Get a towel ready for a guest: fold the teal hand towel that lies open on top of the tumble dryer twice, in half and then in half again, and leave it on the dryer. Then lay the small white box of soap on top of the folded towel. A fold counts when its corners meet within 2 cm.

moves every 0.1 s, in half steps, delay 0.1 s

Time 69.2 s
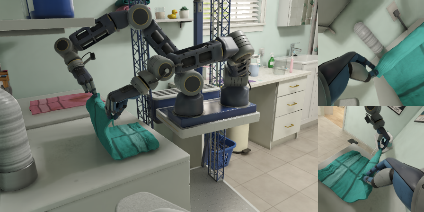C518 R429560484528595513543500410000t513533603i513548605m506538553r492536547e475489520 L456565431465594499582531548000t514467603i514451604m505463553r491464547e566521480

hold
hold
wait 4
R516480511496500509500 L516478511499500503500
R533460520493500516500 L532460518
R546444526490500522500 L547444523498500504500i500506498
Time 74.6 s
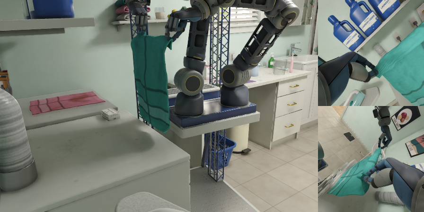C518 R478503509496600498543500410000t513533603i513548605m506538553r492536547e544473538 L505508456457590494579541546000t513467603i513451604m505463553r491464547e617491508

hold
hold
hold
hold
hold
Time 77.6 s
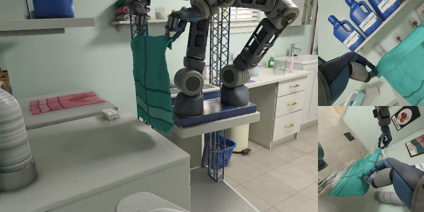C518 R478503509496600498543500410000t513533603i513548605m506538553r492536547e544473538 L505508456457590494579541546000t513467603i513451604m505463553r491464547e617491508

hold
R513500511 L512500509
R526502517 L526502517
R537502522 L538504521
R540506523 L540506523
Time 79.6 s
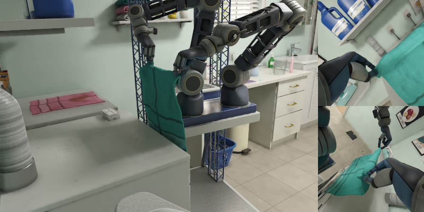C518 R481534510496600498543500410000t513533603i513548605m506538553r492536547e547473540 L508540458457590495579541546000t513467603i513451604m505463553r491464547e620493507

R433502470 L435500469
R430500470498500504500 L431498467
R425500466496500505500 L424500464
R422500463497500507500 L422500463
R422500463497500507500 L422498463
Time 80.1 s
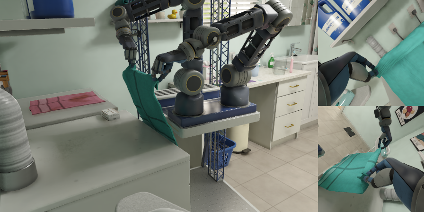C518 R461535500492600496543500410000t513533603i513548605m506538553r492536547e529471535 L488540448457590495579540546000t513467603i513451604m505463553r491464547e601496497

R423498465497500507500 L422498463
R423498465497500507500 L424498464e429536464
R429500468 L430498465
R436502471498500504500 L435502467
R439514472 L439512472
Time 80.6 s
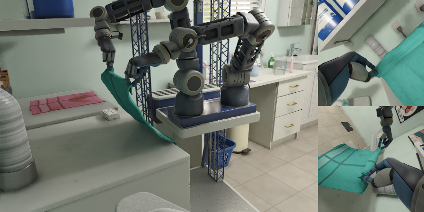C518 R442535490488599494543500410000t513533603i513548605m506538553r492536547e511473528 L469541438457590495579540546000t513467603i513451604m505463553r491464547e582505487

R440530473 L441528472
R442546474e436518483 L444546473
R449554477 L448554475
R460548484 L461548482
R474536488 L474536488
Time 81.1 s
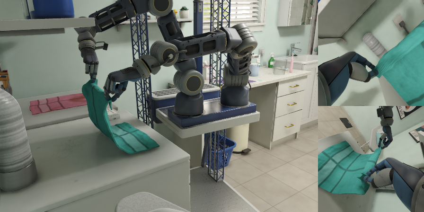C518 R427547483488599494543500410000t513533603i513548605m506538553r492536547e495477523 L454552431457590495579540546000t513467603i513451604m505463553r491464547e567517482

R488518496 L488518496
hold
R500498504
hold
hold
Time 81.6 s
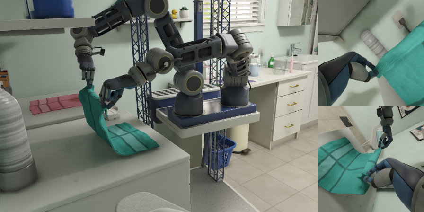C518 R426550482488599494543500410000t513533603i513548605m506538553r492536547e493478522 L453555430457590495579541546000t513467603i513451604m505463553r491464547e565519482

hold
R502496503
L504496502
hold
L501496502
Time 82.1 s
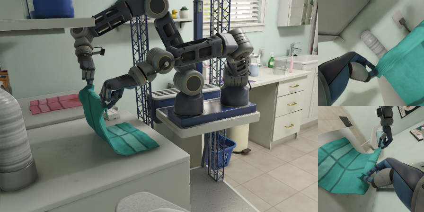C518 R426550482487599494543500410000t513533603i513548605m506538553r492536547e493478522 L453555430457590495579541546000t513467603i513451604m505463553r491464547e566519482

hold
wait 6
R499500503 L499500503
R493510500500496500500 L499508503502496499500
R484522496501492497500 L498516504501492497500
R478534495501488497500 L495526503502490496500
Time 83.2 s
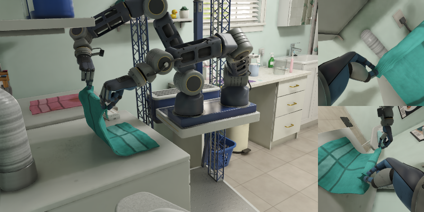C518 R424552481488599494546500411000t513533603i513548605m506538553r492536547e490480521 L453557430458590494578540549000t513467603i513451604m505463553r491464547e564518483

R478544495502488496500 L495536503504488495500
R487546498502490496500 L496538505503490493500
R499548503503494493500 L499538505503492493500
R517552513505498490500 L506542510506496491500
R532556523509500488500 L518548517507498489500
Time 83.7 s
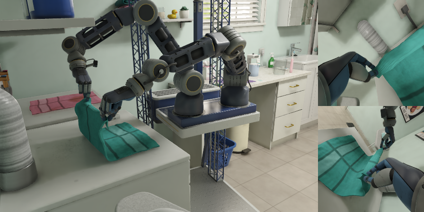C518 R423565481495600496552500415000t513533603i513548605m506538553r492536547e481485518 L452568431464593495576533556000t513467603i513451604m505463553r491464547e559517485

R545560531510500485500 L533554524508500486500
R554564535510500482500 L544556530511500484500
R559564539511500479500 L553558533513500483500
R562560540514500480500 L557556536513500483500
R558552538512500481500 L556550534511500484500
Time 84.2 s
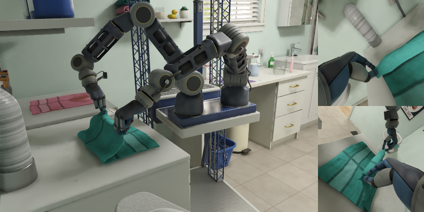C518 R437583491511599507552500415000t513533603i513548605m506538553r492536547e478487517 L464584438477597505579516559000t513467603i513451604m505463553r491464547e564513486

R550544533510500485500 L552544532511500487500e526492496
R537532527507500489500 L539532526508500490500
R525520518505500492500 L526520517505500492500
R513508511 L512508509
hold
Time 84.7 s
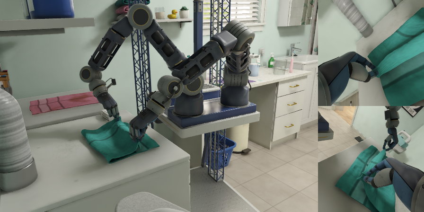C518 R446590496521597513552500415000t513533603i513548605m506538553r492536547e476488517 L473592444486598511580505560000t513467603i514452604m505463553r491464547e567511486

R499498503
hold
L501498502
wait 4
R510502513501500497500 L512502512502500499500
R521506523501500495500 L522504522502500496500
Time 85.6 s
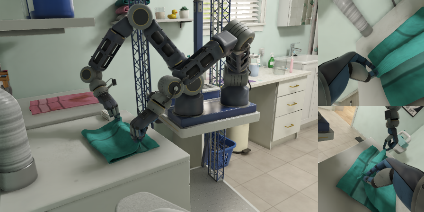C518 R446591496521597513552500415000t513533603i513548605m506538553r492536547e476488517 L474592444486598511580505559000t513467603i514452604m505463553r491464547e568511486

R527512528503500493500 L530508526502500496500
R528514530506500494500 L529510529504500495500
R524516525504500495500 L527512526
R519518519502500496500 L520514518502500496500
R511522507 L509518504
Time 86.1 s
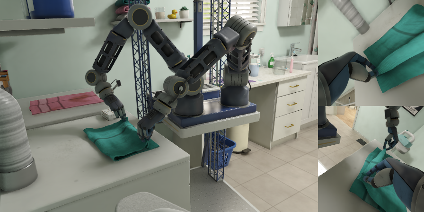C518 R453594503526595516552500415000t513533603i513549605m506538553r492536547e475489518 L481595450489598514580501560000t513468603i514452604m505463553r491464547e570507488

R505522497 L500522496
R504520491 L497520490
R502516492 L497516490
R501508497t500503499i501495498m500500502r500499502 L500510496t500497499i500503499m500500502r500500502
R498502504t500495501i500502500m500500504r500498505 L503502501t500504501i500496501m500500504r500502505
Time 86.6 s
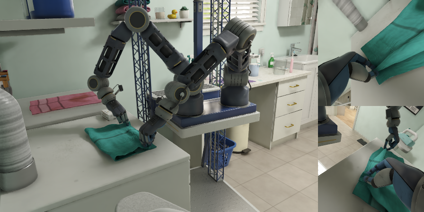C518 R454600501526595516552500415000t513533603i513548605m506538553r492536547e473491517 L481600449490598514580500560000t513468603i514453604m505463553r491464547e569510486

R497500507t499490502i499507501m500498507r500499506 L507500503t499508501i499492502m500500506r500501505
R498500508t499489501i499509501m500499507r500499507 L507502503t499511501i499489502r500501505
R498500508t499488501i499510501 L506502506t500509501i499488502r500501504
R498500508t499489500i499509500 L507500508t500506500i498487501m500500502
R497498507t500488500i500511500m499500502 L507502508t500505500i498485501
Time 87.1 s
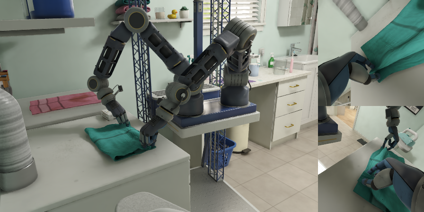C518 R454600503526595516552500415012t513522604i513556605m506536561r492534555e472491517 L482600449490598514580500560012t513479605i513446605m506463559r491466554e570509487

R497498507t500489500i500511500 L506502506t500504500i499486500m500500502
R497500507t500495500i500508500 L506502506t500503500i499489500
R498498508t500501500i499506500 L504500507t500503500i499491500m500500502
R499482505t500503500i499503500 L504482507
R498466501t500503500i500501500 L501464506499504498500t500503500i500494500
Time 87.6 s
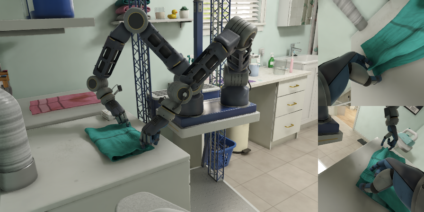C518 R453599504526595516552500415027t512513604i512568605m505536563r492534556e473491518 L483599450490598514580500560024t512484604i512432605m506463562r491467555e571508488

R496454493498500501500t501507500i501493500m500500498r500500499 L496454512496514498500i500497500
R493452485497500502500t500498500i500498500m501500500r500499500 L490452518493524497500t501503500i501503500
R488460468496498505500 L485460525490538495500i501505500
R483470452495498508500t500494500i500503500m500500501 L480470533484550493500t500503500i500503500
R480478444495498510500t500496500 L479482538482558494500i500501500
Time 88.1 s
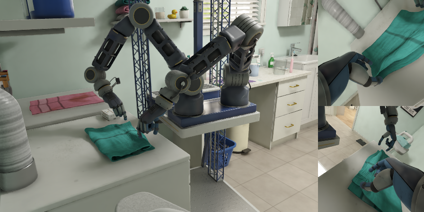C518 R450589498524596514553500415025t513513604i512566605m506536563r492533556e479486517 L481589454496599509592500540028t513488604i513431605m506463562r491467555e576509485

R478484441493500511500t500496500i500503500 L477486540481562495500t500503500i500499500
R478490436493500511500r500501500 L476490542480564498500
R478492436493498511500t500496500i500503500 L476492542479564501500t500504500i500497500e501550471
R476494437493498511500 L478494541479564503500t500503500e500554472
R477496439492498510500t500497500i500503500 L478498541480564505500t500503500i500497500
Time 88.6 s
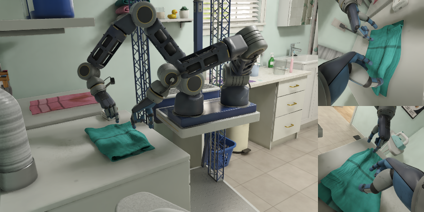C518 R444586481513599509554500416033t512508604i512570605m505536563r492534556e479487513 L475586464499600492599500483033t513492604i512430605m506463562r491467555e577522478

R478500441492498510500 L480500540481560507500t500502500
R479504442493500511500t500497500i500503500 L481502537484558508500t500503500i500497500
R482504448495500510500 L483504534487554510500i500498500
R482504455495498508500t500498500i500502500 L485506530487548510500t500502500i500498500
R485504460494498506500 L488506526490542511500
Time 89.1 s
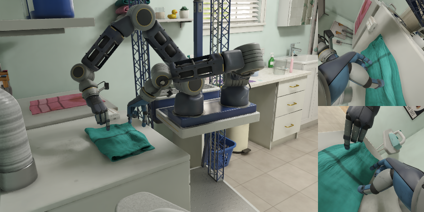C518 R438587465505600503555500416038t512505604i512574605m505536563r492534556e477490508 L469587473483597481576500435038t512495604i512426605m506463562r491467555e574534473

R487504466494500506500t500499500i500501500 L488504523492536510500t500502500i500499500
R491502473496500505500i500501500 L491502520492528507500t500501500
R494500483498500504500 L495500515496520505500
R498498492 L498500508499512503500
hold
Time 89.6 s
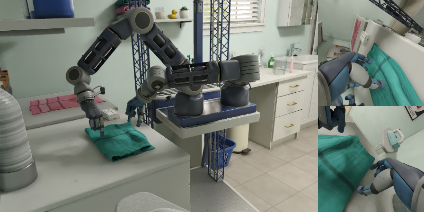C518 R435588457501600500555500417040t512503604i512575605m505536563r492534556e476492505 L466588477472594481556500417040t512497604i512425605m506463562r491467555e572540472

R499498503
hold
L500498500500498500500
L502494487510492501500
L503490470523486503500
L506488456533482504500
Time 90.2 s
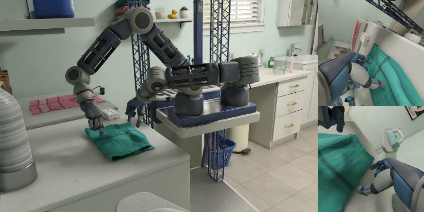C518 R435588457500600500555500417040t512503604i512575605m505536563r492534556e475492505 L466588475472595485558505419040t512497604i512425605m506463562r491467555e572543471

L508488451537480503500
L508488444540480508500e510558489
L508486439542480512500
L510490435542480515500
L513492436539482518500
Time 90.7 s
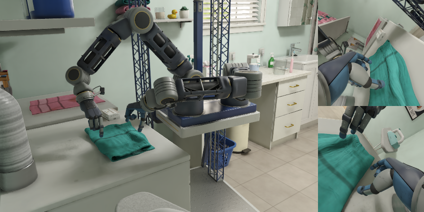C518 R435588457500600500555500417040t512503604i512575605m505536563r492534556e475492505 L468585461465592514570536438040t512497604i512425605m506463562r491467555e574557469

L515496435538484524500
L515500435533484527500
L514510438524484528500
L514520445517486527500
L509532462512490521500
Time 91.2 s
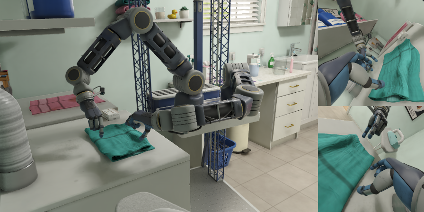C518 R435588457501600500555500417040t512503604i512575605m505536563r492534556e475492505 L471585444442574533565567464040t512497604i512425605m506463562r491467555e575572469

L504538479508492514500
L498534492502496508500
L498526501
L498514504500500500500
hold
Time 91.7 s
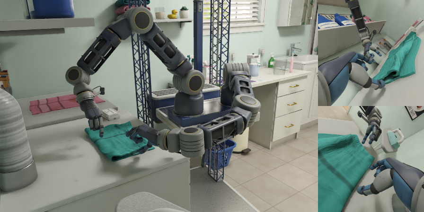C518 R435588457500600500555500417040t512503604i512575605m505536563r492534556e475492505 L471594440434567533560574470040t512497604i512425605m506463562r491467555e573579471

hold
hold
L497498511
L492500521
L488500526e511516503
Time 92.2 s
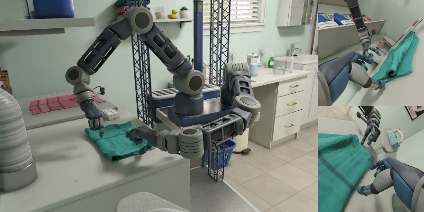C518 R435588457501600500555500417040t512503604i512575605m505536563r492534556e475492505 L470594441434567533560574470040t512497604i512425605m506463562r491467555e574580471

L485498530
L484498531
L486494527
L496488524
L506482522
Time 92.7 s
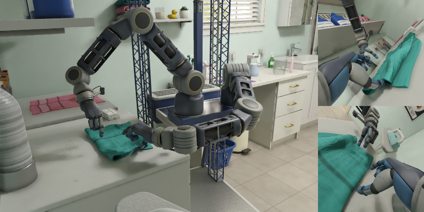C518 R435588457500600500555500417040t512503604i512575605m505536563r492534556e475492505 L467593448434567533560574470040t512497604i512425605m506463562r491467555e576582471

L520480521
L531484521
L537490519
L540496520
L540502520
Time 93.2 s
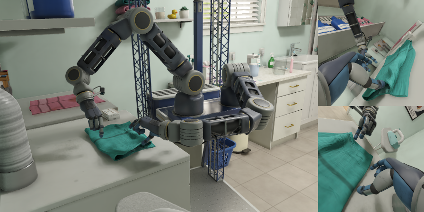C518 R435588457501600500555500417040t512503604i512575605m505536563r492534556e475492505 L474591453434567533560574470040t512497604i512425605m506463562r491467555e588582470

L537506519
L535510519
L535512519
L537510519
L538506521e545498505
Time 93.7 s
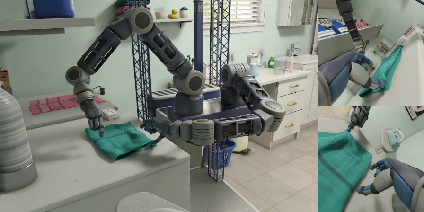C518 R435588457501600500555500417040t512503604i512575605m505536563r492534556e475492505 L484593458434567533560574470040t512497604i512425605m506463562r491467555e600585471

L532502518e540492504
L524500513
L515500510
hold
hold
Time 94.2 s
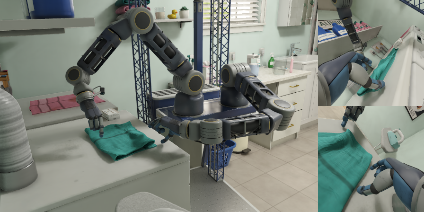C518 R435588457500600500555500417040t512503604i512575605m505536563r492534556e475492505 L490594460434567533560574470040t512497604i512425605m506463562r491467555e607584472

hold
L497474507495500491500
L492454514488502479500
L478452525478506471500
L463464532469512468500
L451478539460518468500
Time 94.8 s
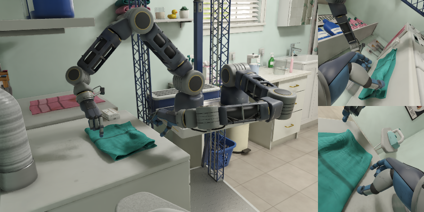C518 R435588457500600500555500417040t512503604i512575605m505536563r492534556e475492505 L487587464446580527570560460040t512497604i512425605m506463562r491467555e601563468

L443492541453522472500
L443502544451526476500
L446506542451528481500
L451508539455526487500
L457508533460524492500
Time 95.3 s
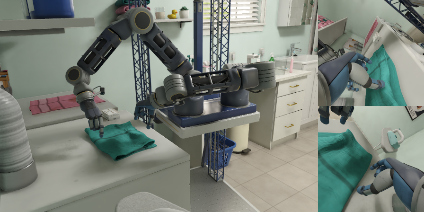C518 R435588457500600500555500417040t512503604i512575605m505536563r492534556e475492505 L473587473469595497566519427040t512497604i512425605m506463562r491467555e579541470

L466506525468520494500
R501498502 L476502519479516496500
L488500512487508498500
hold
hold
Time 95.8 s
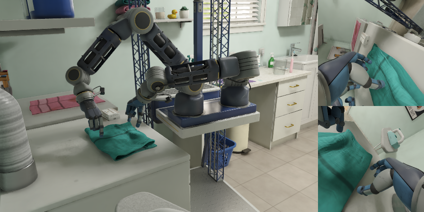C518 R435588457500600500555500417040t512503604i512575605m505536563r492534556e475492505 L466588477472594481556499417040t512497604i512425605m506463562r491467555e571536473

hold
R509498495502498499500t500503500i500497500 L505494490513494502500
R517500485504496495500t501507500i501492500m500500498r500500498 L508490474524488502500e513536487
R523502477505496492500t500505500i500495500m500501500r500499500 L512486462534484503500
R524502474505496490500t500502500 L512484458538482505500
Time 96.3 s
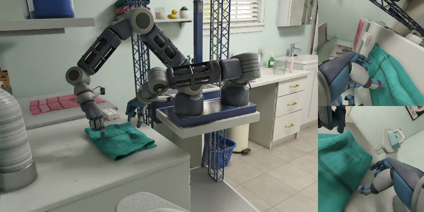C518 R437588455503600502557500418033t513507604i513570605m505536562r492534555e476493503 L467587474472595490560510421040t512497604i512425605m506463562r491467555e573542471

R526502470507494489500t500506500i500494500m500500499r500500499 L514484450540482508500
R530502468507494489500t500504500i500495500m500499500r500501500 L515484447544482511500
R531504467508494490500t500504500i500495500 L516486446544482515500
R531506467509492488500t500504500i500495500m500500501r500500501 L517490443542484519500
R531508467509492488500t500504500 L518498440538486524500
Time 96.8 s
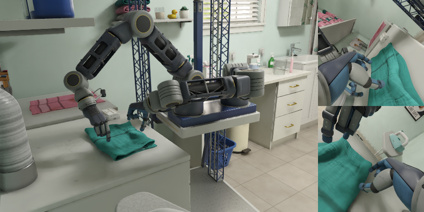C518 R445590446512599510561500421025t513513604i513564605m505536562r492534555e475497496 L471583460461589522569544442040t512497604i512425605m506463562r491467555e577557468

R528512469508494490500t500504500 L516504441533488527500
R522520475505496492500t500502500i500498500 L515514444527488528500
R517528482503498493500t500506499i500493499m500500498r500500498 L512524453518490526500
R509530492502498496500t500501500i500498500m500501500r500499500 L507536470511492519500
R504530500i500502500r500500501 L500542488506496510500
